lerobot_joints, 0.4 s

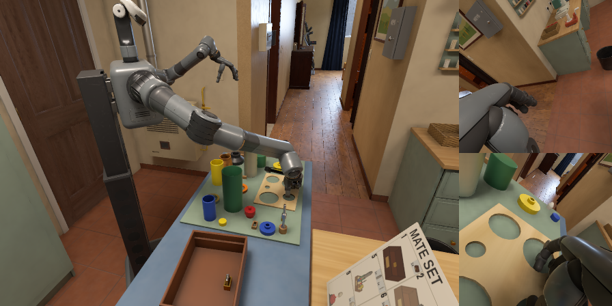R joints 32 71 -55 72 117 -38 -58, 562 -453 8, 0 0 -100, 76 64 0, 21, tips 17 20 107, 26 71 109, 6 44 75, -13 40 66. L joints 42 60 -21 124 54 -97 51, 567 216 376, 0 0 -100, -100 0 0, 96, tips 17 13 122, 29 -106 123, 6 -107 125, -18 -107 121. Torso joints 798. Base. Camera -5 -1165 663, 34 82 -46, 92 -40 -4
{"right_j1.pos": 32.3, "right_j2.pos": 71.0, "right_j3.pos": -54.6, "right_j4.pos": 71.5, "right_j5.pos": 117.3, "right_j6.pos": -38.1, "right_j7.pos": -57.7, "right_grip.pos": 21, "right_thumb_x.pos": 17.1, "right_thumb_y.pos": 20.3, "right_thumb_z.pos": 107.4, "right_index_x.pos": 26.1, "right_index_y.pos": 70.7, "right_index_z.pos": 108.8, "right_middle_x.pos": 5.6, "right_middle_y.pos": 44.1, "right_middle_z.pos": 74.9, "right_ring_x.pos": -13.1, "right_ring_y.pos": 40.4, "right_ring_z.pos": 66.2, "left_j1.pos": 42.2, "left_j2.pos": 59.8, "left_j3.pos": -21.1, "left_j4.pos": 124.4, "left_j5.pos": 53.5, "left_j6.pos": -96.7, "left_j7.pos": 51.2, "left_grip.pos": 100, "left_thumb_x.pos": 17.0, "left_thumb_y.pos": 12.7, "left_thumb_z.pos": 122.0, "left_index_x.pos": 29.1, "left_index_y.pos": -106.0, "left_index_z.pos": 123.5, "left_middle_x.pos": 5.6, "left_middle_y.pos": -106.9, "left_middle_z.pos": 124.6, "left_ring_x.pos": -18.0, "left_ring_y.pos": -107.0, "left_ring_z.pos": 121.0, "t1.pos": 798.2, "forward.pos": 0.0, "left.pos": 0.0, "turn_left.pos": 0.0}

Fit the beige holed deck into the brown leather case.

{"right_j1.pos": 32.4, "right_j2.pos": 71.0, "right_j3.pos": -54.6, "right_j4.pos": 71.4, "right_j5.pos": 117.2, "right_j6.pos": -38.1, "right_j7.pos": -57.7, "right_grip.pos": 5, "right_thumb_x.pos": 20.4, "right_thumb_y.pos": 47.9, "right_thumb_z.pos": 96.9, "right_index_x.pos": 24.1, "right_index_y.pos": 45.6, "right_index_z.pos": 94.9, "right_middle_x.pos": 5.6, "right_middle_y.pos": 44.1, "right_middle_z.pos": 70.4, "right_ring_x.pos": -13.2, "right_ring_y.pos": 40.5, "right_ring_z.pos": 62.4, "left_j1.pos": 42.3, "left_j2.pos": 59.8, "left_j3.pos": -21.2, "left_j4.pos": 124.2, "left_j5.pos": 53.5, "left_j6.pos": -96.7, "left_j7.pos": 51.2, "left_grip.pos": 100, "left_thumb_x.pos": 16.9, "left_thumb_y.pos": 12.7, "left_thumb_z.pos": 122.0, "left_index_x.pos": 29.1, "left_index_y.pos": -106.0, "left_index_z.pos": 123.5, "left_middle_x.pos": 5.6, "left_middle_y.pos": -106.9, "left_middle_z.pos": 124.6, "left_ring_x.pos": -18.0, "left_ring_y.pos": -107.0, "left_ring_z.pos": 121.0, "t1.pos": 798.1, "forward.pos": 0.0, "left.pos": 0.0, "turn_left.pos": 0.0}
